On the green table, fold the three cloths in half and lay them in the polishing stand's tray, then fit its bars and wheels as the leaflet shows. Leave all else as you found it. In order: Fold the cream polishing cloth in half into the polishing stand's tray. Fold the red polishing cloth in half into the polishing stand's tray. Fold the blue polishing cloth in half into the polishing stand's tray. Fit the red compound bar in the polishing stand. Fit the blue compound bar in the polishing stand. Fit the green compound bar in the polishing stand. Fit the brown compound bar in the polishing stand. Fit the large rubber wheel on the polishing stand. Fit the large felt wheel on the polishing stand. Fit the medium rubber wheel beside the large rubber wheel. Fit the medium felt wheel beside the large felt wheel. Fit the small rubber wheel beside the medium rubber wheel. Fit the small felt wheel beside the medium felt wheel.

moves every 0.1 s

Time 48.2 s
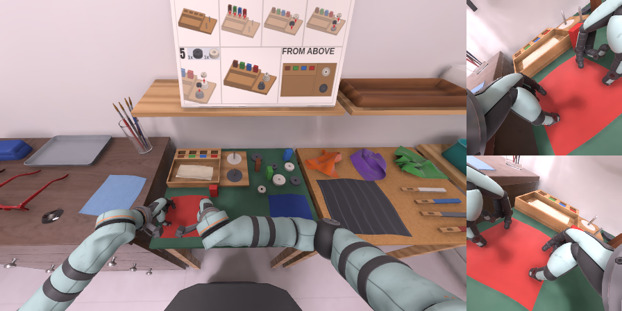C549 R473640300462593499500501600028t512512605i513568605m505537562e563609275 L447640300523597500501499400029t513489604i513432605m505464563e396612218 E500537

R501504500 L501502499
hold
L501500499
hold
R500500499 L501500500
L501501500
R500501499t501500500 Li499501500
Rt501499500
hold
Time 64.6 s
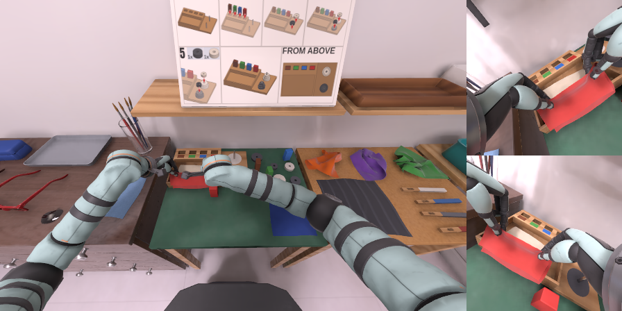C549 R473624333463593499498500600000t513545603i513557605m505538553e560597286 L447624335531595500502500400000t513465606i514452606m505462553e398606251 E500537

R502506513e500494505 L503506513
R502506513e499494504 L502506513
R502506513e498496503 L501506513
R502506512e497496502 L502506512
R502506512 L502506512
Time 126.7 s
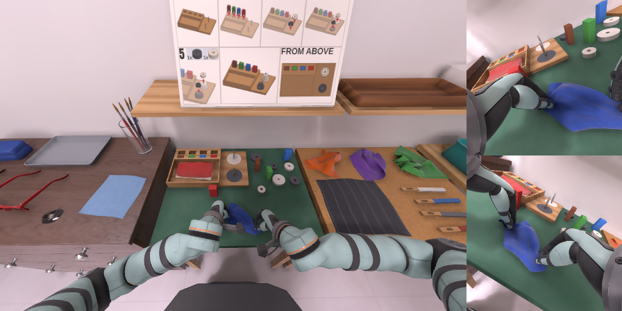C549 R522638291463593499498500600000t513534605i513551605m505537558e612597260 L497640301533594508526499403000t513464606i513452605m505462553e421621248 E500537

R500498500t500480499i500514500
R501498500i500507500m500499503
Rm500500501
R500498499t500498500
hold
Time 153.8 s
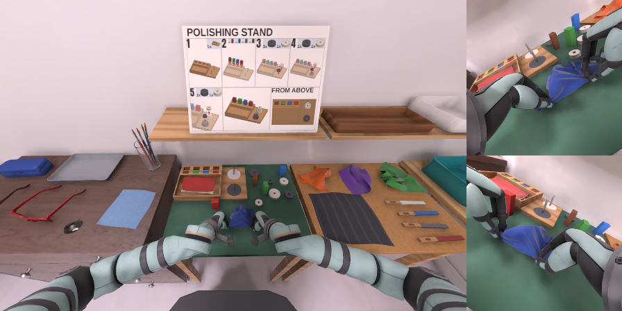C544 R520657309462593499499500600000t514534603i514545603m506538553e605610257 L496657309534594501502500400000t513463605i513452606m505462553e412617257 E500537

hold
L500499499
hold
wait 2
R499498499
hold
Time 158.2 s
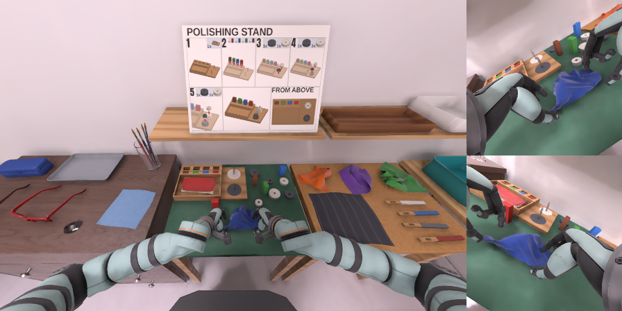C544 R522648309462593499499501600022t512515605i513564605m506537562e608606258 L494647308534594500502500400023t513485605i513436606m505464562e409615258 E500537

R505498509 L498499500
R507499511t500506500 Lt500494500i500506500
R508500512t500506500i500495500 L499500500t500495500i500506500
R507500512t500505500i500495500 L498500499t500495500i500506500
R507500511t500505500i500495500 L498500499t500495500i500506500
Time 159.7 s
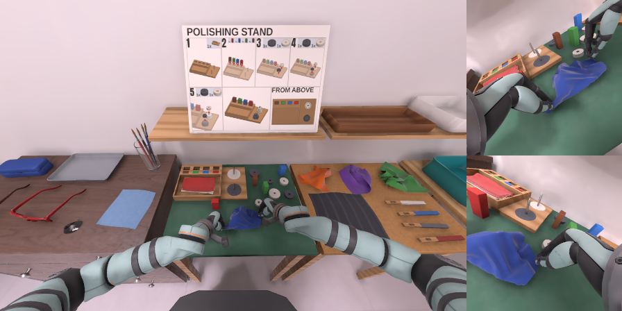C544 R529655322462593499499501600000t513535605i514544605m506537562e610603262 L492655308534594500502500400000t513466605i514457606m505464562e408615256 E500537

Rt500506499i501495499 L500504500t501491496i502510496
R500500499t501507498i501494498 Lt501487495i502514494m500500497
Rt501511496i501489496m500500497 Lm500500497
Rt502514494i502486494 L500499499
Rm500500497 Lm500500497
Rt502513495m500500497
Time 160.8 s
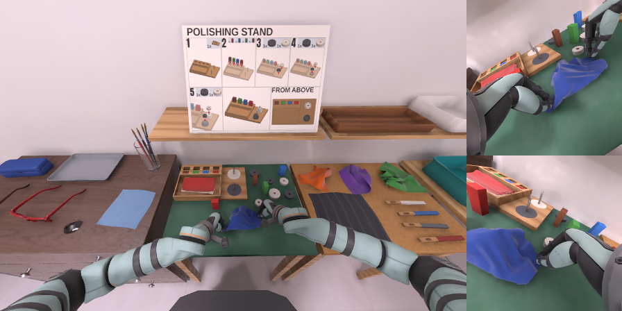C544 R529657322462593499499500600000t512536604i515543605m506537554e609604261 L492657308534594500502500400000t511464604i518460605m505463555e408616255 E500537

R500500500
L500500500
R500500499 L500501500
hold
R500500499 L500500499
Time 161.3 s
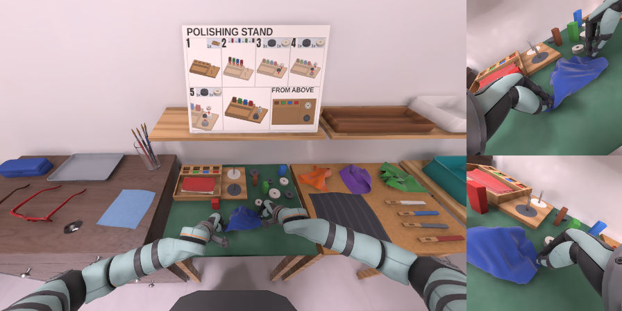C544 R529658322462593499499501600000t512536604i515543605m506538553e609604261 L492658309534594500502500400000t510462603i518461604m505462553e408616255 E500537

R500500499 L500500498
R500501500 L499499496
L498499495
R501501500 L497500494
R501500501 L497500493
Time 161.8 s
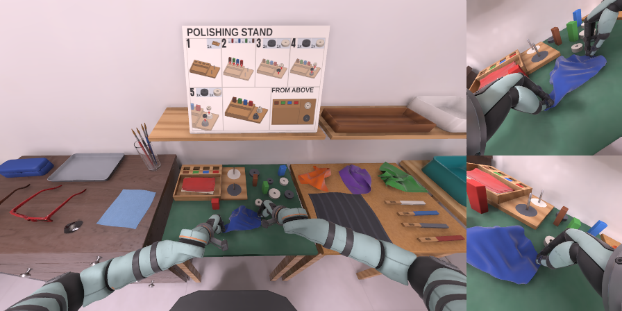C544 R529659323462593499499500600000t512536604i515543605m506538553e609605261 L491659307534594500502500400000t509460602i518463604m505462553e408616254 E500537

R501500502 L498500492
R501500502 L499501492
R501500502 L499501491
R501500502 L499500490
R502500502 L499500489
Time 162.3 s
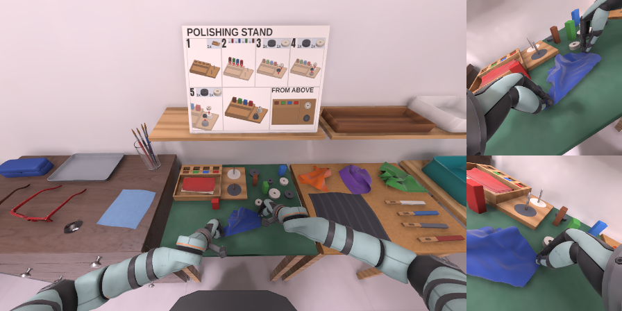C544 R530659324462593499499501600000t513535605i515543605m506538553e609604262 L491659303534594501502500400000t510458601i518463604m505462553e407617250 E500537

R502500502 L500500490
R501500503 L501500490
R501501503 L502501490
R501501502 L503501491
R501500502 L504500491
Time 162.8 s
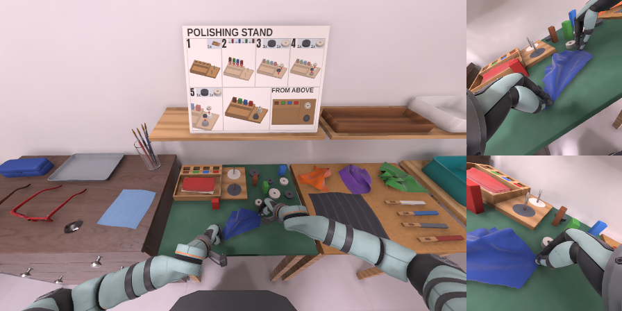C544 R530659325462593499499501600000t513535605i515542605m506538553e609604263 L491659298534594501502500400000t510456601i518463603m505462553e407619247 E500537

R501500503 L504500491
R501500503 L504501492
R501500502 L504500493
L504500494i499507497
R501500501
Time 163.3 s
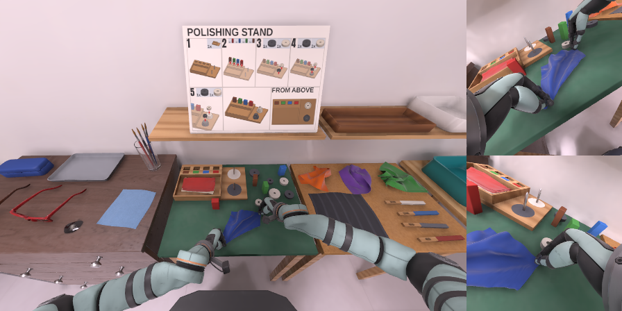C544 R530659326462593499499501600000t513535605i515542605m506538553e609604263 L493659295534594501502500400000t510456600i517464603m505462553e408620245 E500537

hold
Lt505497500i501508496
hold
Lt506497500
L500501499
Lt506496500
L500500499t506497500
R501497500t500507497i500495498m500500502 L499495500t506504502i500499500m500500502
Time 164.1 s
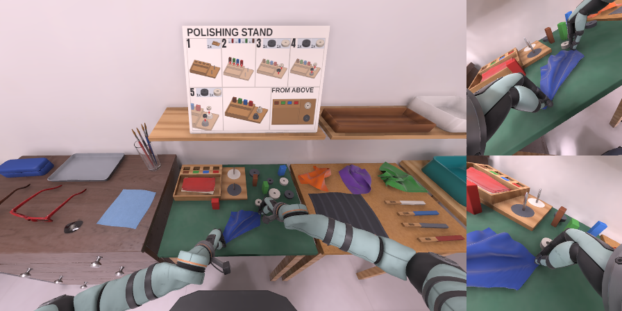C544 R530659326462593499499501600000t513535605i515542605m506538553e609604263 L493659294534594501502500400000t507455601i515466602m505462553e409620244 E500537

R501494500t500494499i499508500m500499506 L499489502t505517504i498485503m500501503
R500492499t500484500i498516500 L499486504500501500500t505525503i497476503m500501508
R499492497501500500500t501483500i499516500m500500505 L499486505t505525504i497474504m500501505
R499495496501502500500t500487500 L500490507500503500500m500500505
R499497496500504500500m500500502 L501493511500505500500
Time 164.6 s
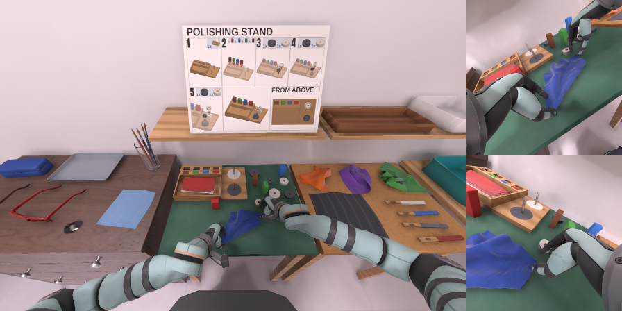C544 R531656325462593500501500600016t513520604i513559605m506537560e609603262 L493653298534594499498499400015t512480605i513441606m505463560e408619247 E500537

R498497497500505500500 L503494516500505500500t501503500e498490521
R498498496500506499500m500499502 L505495520500505500500m500500502e500490524
R498499495500506499500 L507496521500506500500e502491524
R497499495500506500500 L508496522500506500500e504491523
R498498495501506500500 L508496521500506499500e504490522
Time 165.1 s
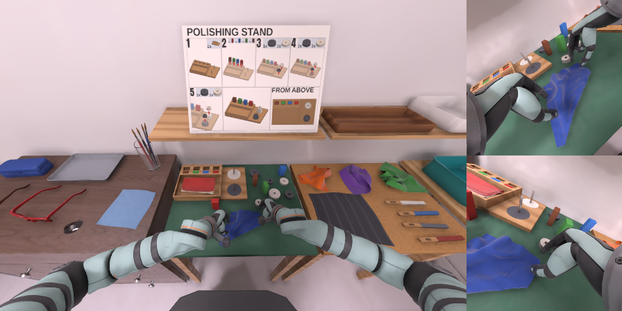C544 R529656323463593504512500599017t513518604i513560605m506536562e607608259 L497652309534594495487499401018t513482605i513440606m505463562e409614259 E500537

R498498495501505500500 L507498519500505499500
R498499496500503500500 L506501517
R498500496 L505503515501501500500
R498501496 L505506513
R498502496 L505509511
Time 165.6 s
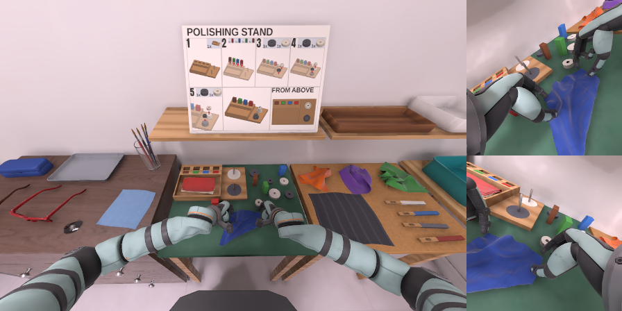C544 R529656322463593506516500599017t513518604i513560605m506536562e605610257 L500654317534594494483500401018t513482605i513440606m505463562e412612266 E500537

R498502496 L504509510
R498501497 L503508508
R499500498 L502504504
hold
L500499499
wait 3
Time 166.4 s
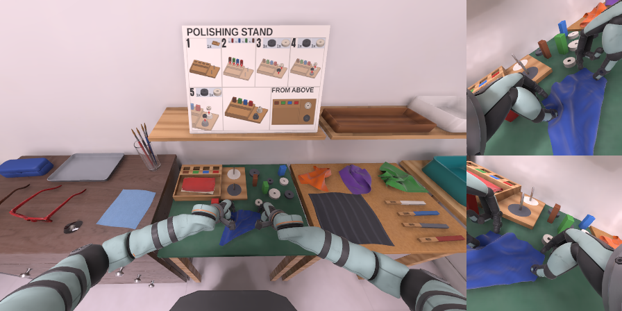C544 R528657321463593506516500599017t513518604i513560605m506536562e605611256 L501657321534594494484500401018t513482605i513440606m505463562e415612268 E500537

R500500499 L499500498
R499503497 L499503496
R499504496 L499504496
R500502497 L500503497
R500501498 L500502498
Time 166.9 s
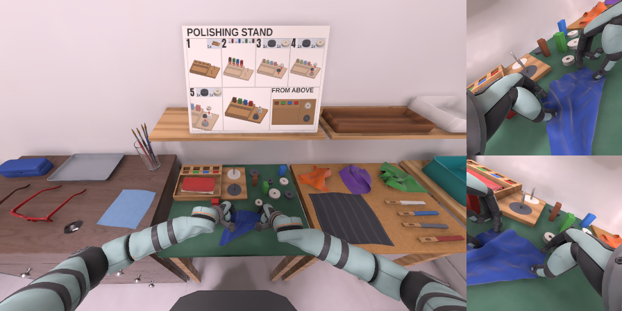C544 R528659320463593506516500599017t513519604i513560605m506536562e604611256 L501659320534594495484500401018t513481604i513439606m505463562e415613267 E500537

hold
Rt499499501
L500501499i500502499
Rt499498501
hold
Lt500502500i500502500
hold
Rt498497500
Rt499504500i500495500 Lt500497500i500504500
hold
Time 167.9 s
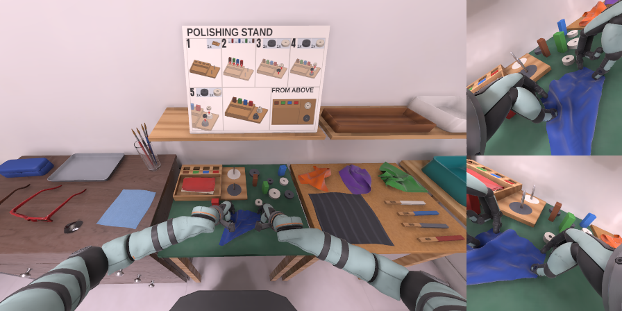C544 R528659320463593506516500599015t513520605i513559606m506536562e604611256 L501659320534594494484500401016t513481604i513440605m505463562e415613267 E500537

R500500500i500495500 Lt500496500i500504500
Rt499505500i500494500 Lt500496500i500505500
Rt499506500i500495500 Lt500496500i500506500
Ri500494500 L500500499t499496500i500506500
Rt500508499i501494500 Li500501499
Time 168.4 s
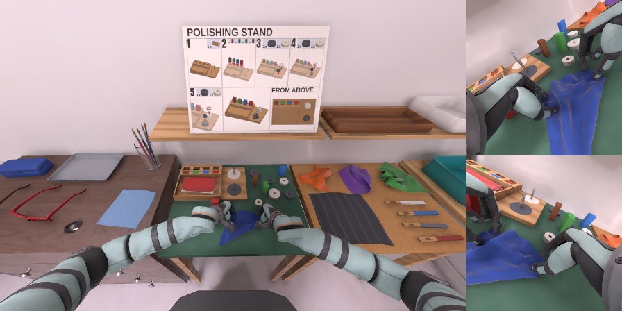C544 R528659320463593506515500599010t513521606i513552606m506536562e604611256 L501659321534594495484500401011t513476604i512441606m505463562e415613267 E500537

Rt500510499i501494500 Lt499497500i500501499
R500500500i501494500 Lt500497500
Rt499510499i500494499 Lt500496500
Rt499508499i501494499 Lt500496500i500501500
R500500500t499507499i501494498 Lt500495500
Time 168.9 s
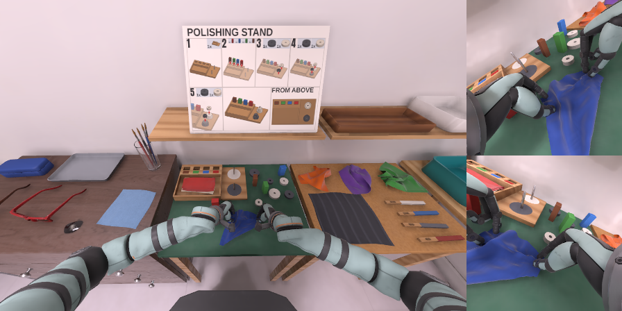C544 R528659320463593506516500599000t514529605i514543605m506536562e604611256 L501659320534594494484500401009t513473605i513441605m505463562e415613267 E500537

Rt499507499 Lt500495500
Rt499508499i500496499 Lt500494500
R500501501t499508499i500498500 Lt500493499
Rt499504499 Lt500492499
R501501501t500507498i500499500 Lt501492498i501506499
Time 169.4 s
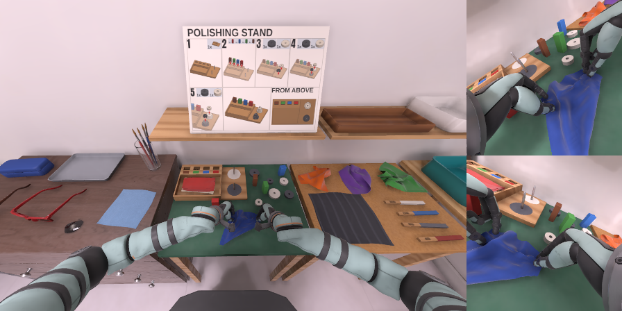C544 R528659320463593506516500599000t513531606i514540605m506536562e604611256 L501659320534594494483500401005t513470606i513442605m505463562e415613268 E500537

Rt500514497i501494498 Lt501488496i502511498m500500497
Rt501520494i502489495m500500498 L500500501t501483494i502515496
Rt501522493i503486494m500500497
R500500500t501521493 L500499500t500495498i500504499m500500497
Rm500500497 Lt500498499i500501500
Rt501521493m500500497 Lm500500497
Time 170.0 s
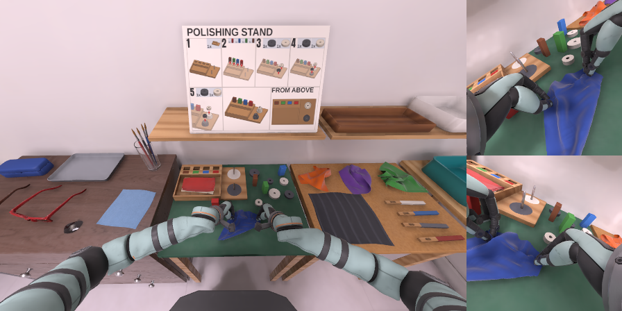C544 R528659320463593506516500599000t513533606i514540605m506536559e604611256 L501659320534594494483500401000t513462603i514450604m505463558e415613267 E500537

Rt501522492i503485493 L500500499m500500497
Rm500500497
Lm500500498
R501501500m500500497 Lt500496499i500503499
Lt500495499i500504499m500500498
Rm500501498 Lt500493498i500505499m500499498
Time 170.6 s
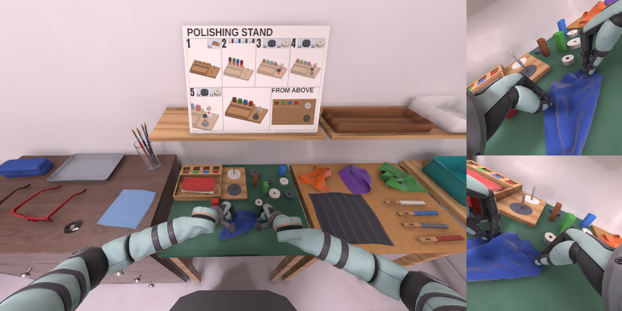C544 R528659320463593506516500599000t513533606i515540604m506536554e604611256 L501659320534594494484500401000t513462603i514450604m506463555e415613267 E500537

R501500500 Lt501492497i501507498
L500501500t501490496i502509497
Li502510497
R501501500m500501500 L500500500
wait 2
R502498500500499500500 L500497499500499500500t501489495i501510496
R502495500500498500500 L500494499500498500500
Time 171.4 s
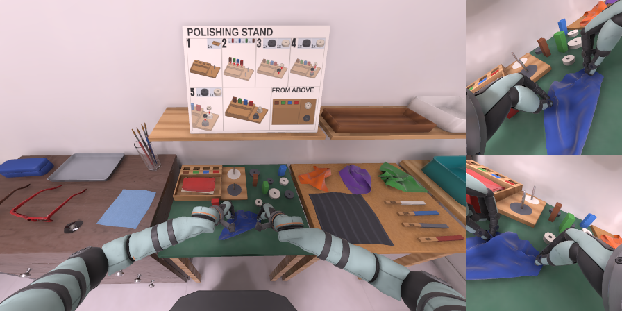C544 R528658320463593505515500599000t512534606i514540604m506538553e605611256 L501659320534594494484500401000t514462603i514450605m506462553e415613267 E500537

R502492500500498500500 L500492499500497500500t500491496i500508497
R501490498501497500500 L499490498500497500500t500495499i500504499
R501490498501497500500 L499489497500497500500t500497499i500503499
R502490498500497500500 L499489497500496500500m500501501
R502490499500497500500 L500490498500497500500t500496499
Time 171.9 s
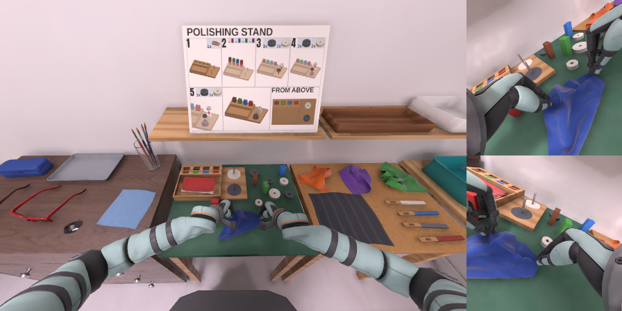C544 R529654319463593504509500600000t510535606i515540604m506538553e608608257 L501654319534594497491500400000t513462604i513449605m506462553e416614265 E500537

R502490500500497500500t503505499i500502501 L500490499500497500500
R501491499500497500500t503502499m500499504 L500491499500497501500m500500501
R501492499t502502499i500502501m500499506 L500492498500498501500
R500495499500499500500m500499507 L499495498500499500500
Rt501504498i501497499 L499498499
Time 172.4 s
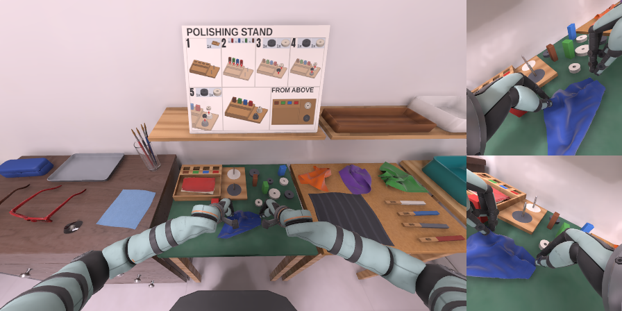C544 R530650319462593503506500600000t512534605i514543606m506537559e610606258 L501650319534594498494499400000t513461604i513449605m506463554e416615265 E500537

R500499499
Rt501505498
Rt501504499i500501500
Rt501504499m500500501
hold
Rt501503499
Rm500500501
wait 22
Rt501504499i500501500
hold
R501497498t501501499i500504501 L500494498500499500500
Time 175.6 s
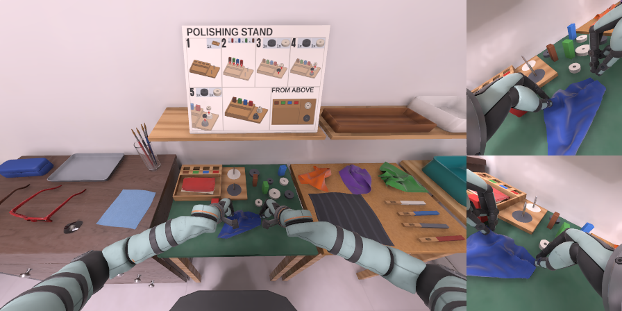C544 R530651319462593502506500600000t512532605i515541605m506537562e610605258 L501650319534594498494499400000t513461604i513449605m506463554e416615265 E500537

R503494497500499500500t500491500i499514502 L500488497
R505492497500498500500t500483499i498523501 L501483496501498500500
R506490497500498500500t500482499i498522500 L501481495e502498503
R506489497500498500500 L501480495500498500500e502498504
R505489496500498500500t500494500 L501478495500498500500e504499504
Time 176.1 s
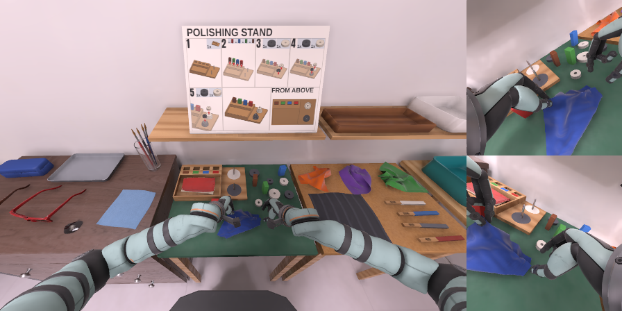C544 R533647318462593501503500600021t512516604i513563606m506537562e614602257 L501642318534594499498500400000t513461604i513449605m506463554e417615266 E500537

R505489496500498500500i500502499 L501477495500498500500
R505488496500497500500 L501476495500498500500
R504487495t501501500i500499500 L501476495500498500500
R504486495500499500500i499499500 L501475496
R503487495 L501475496500499500500
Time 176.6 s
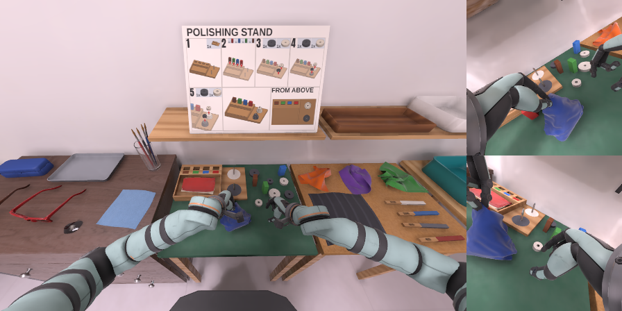C544 R535641316462593500499500600024t512514605i513564605m506537562e618597257 L502631315534594500501500400000t513461604i513449605m506463554e421615267 E500537

R502487495e506490503 L501475496e508497508
R502487495e506490503 L501476496e507496509
R503487495 L500477497
R502487495 L500478497
R501488496 L501479497
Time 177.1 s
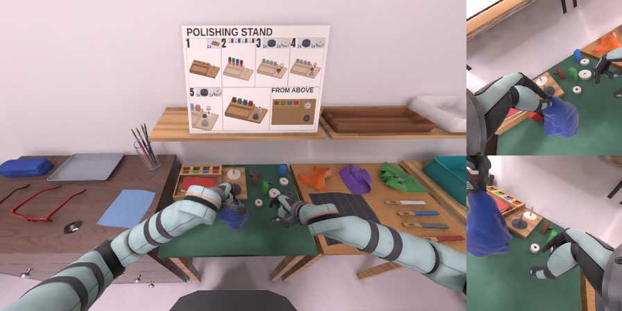C544 R537634314462593500499500600023t513514604i512564605m506537562e621592257 L502617314534594501502500400000t513461604i513449605m506463554e426614271 E500537

R501489496 L501481497
R501490497 L500483497
R500493498 L500489498
L499495499
R499498499 L499498499
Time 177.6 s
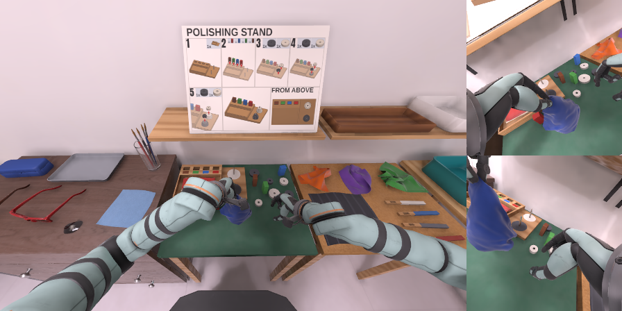C544 R537631313462593500499500600023t513514604i512564605m506537562e622590258 L503610313534594501502500400000t513461604i513449605m506463554e429613274 E500537

hold
hold
hold
hold
hold
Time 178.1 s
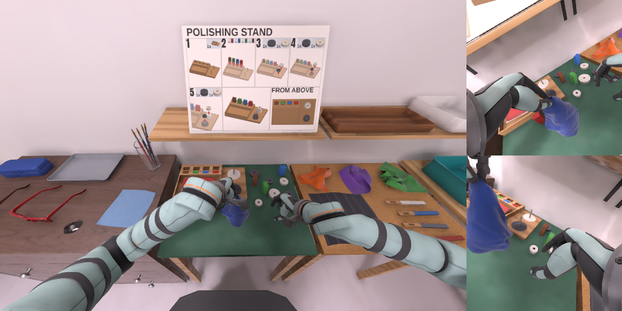C544 R537631313462593500499500600023t513514604i512564605m506537562e622590258 L503611313534594501502500400000t513461604i513449605m506463554e429613274 E500537

L498499499
hold
hold
hold
hold
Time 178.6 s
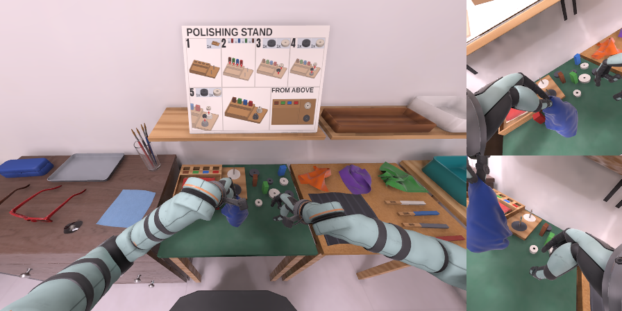C544 R537631313462593500499500600023t513514604i512564605m506537562e622590258 L502611313534594500502500400000t513461604i513449605m506463554e429613274 E500537

hold
hold
hold
hold
hold
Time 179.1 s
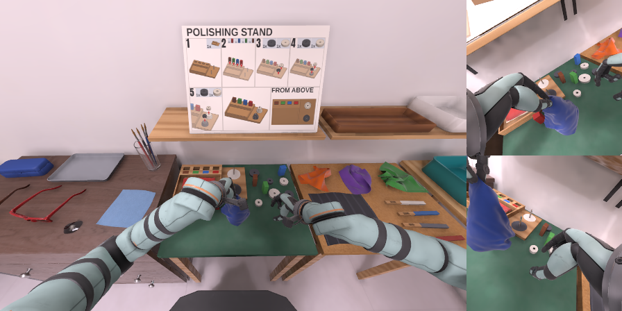C544 R537631313462593500499500600023t513514604i512564605m506537562e622590258 L502611313534594500502500400000t513461604i513449605m506463554e429613274 E500537

hold
hold
hold
hold
hold
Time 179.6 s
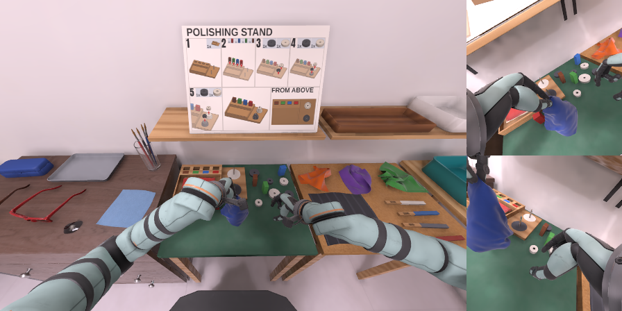C544 R537631313462593500499500600023t513514604i512564605m506537562e622590258 L502611313534594500502500400000t513461604i513449605m506463554e429613274 E500537

hold
hold
hold
hold
hold
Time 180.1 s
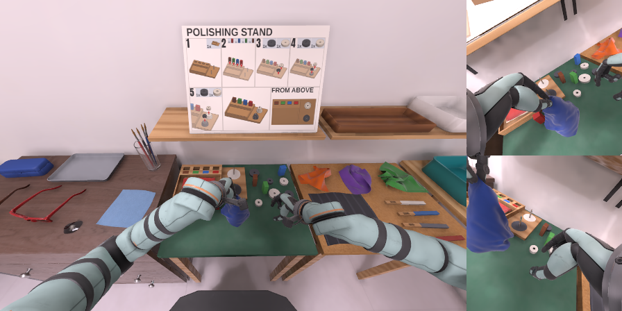C544 R537631313462593500499500600023t513514604i512564605m506537562e622590258 L502611313534594500502500400000t513461604i513449605m506463554e429613274 E500537

hold
hold
hold
hold
hold
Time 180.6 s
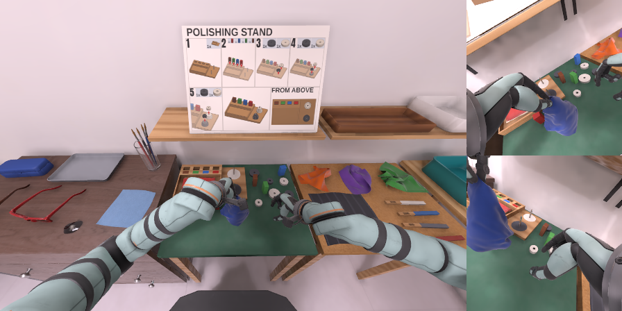C544 R537631313462593500499500600023t513514604i512564605m506537562e622590258 L502611313534594500502500400000t513461604i513449605m506463554e429613274 E500537

hold
hold
hold
hold
hold
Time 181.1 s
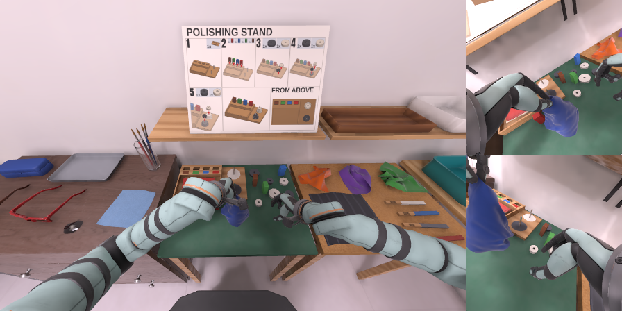C544 R537631313462593500499500600023t513514604i512564605m506537562e622590258 L502611313534594500502500400000t513461604i513449605m506463554e429613274 E500537

hold
hold
hold
hold
hold
hold
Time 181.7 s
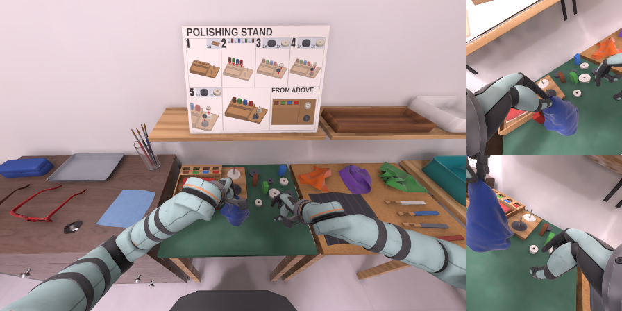C544 R537631313462593500499500600023t513514604i512564605m506537562e622590258 L502611313534594500502500400000t513461604i513449605m506463554e429613274 E500537

hold
hold
R502498499 L501499501500504500500
R504498499 L502499503500507500500
R505499499 L502499504500509500500
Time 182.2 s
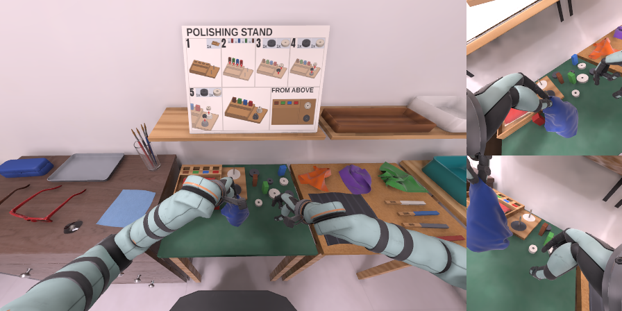C544 R538631313462593500499500600023t513514604i512564605m506537562e623589257 L503611314534594499496500400000t513461604i513449605m506463554e428612275 E500537

R505499499 L503499504500510499500
R505499499 L503499505500510499500
R506499499 L503500505500511500500
R506498499 L504501504500512500500
R506498499 L504502504500512500500
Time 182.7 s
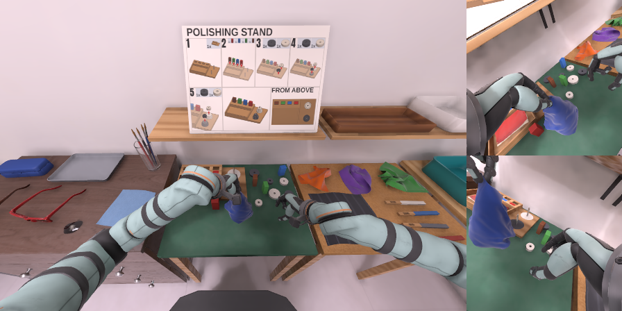C544 R542631313462593500499500600023t513514604i512564605m506537562e625587255 L505612317533594491476499403000t513461604i513449605m506463554e424609277 E500537

R505498499 L504503505500513500500
R505498499 L504504504500513499500
R505499498 L504504504501513499500
R505499498 L505505504500514499500
R505499498 L505506504500514500500
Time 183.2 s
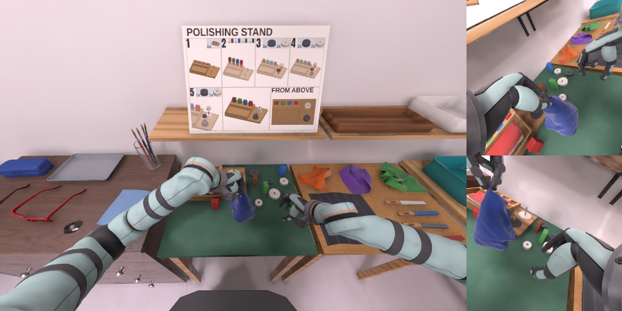C544 R545631312462593500499500600023t513514604i512564605m506537562e627584253 L508615319530594483452500412000t513461604i513449605m506463554e423607278 E500537

R504499499 L505506504500514500500
R503498499 L505507503500515500500
R503498498 L505509503500515500500
R503499498 L505512503500515499500
R503499498 L506516502501515499500
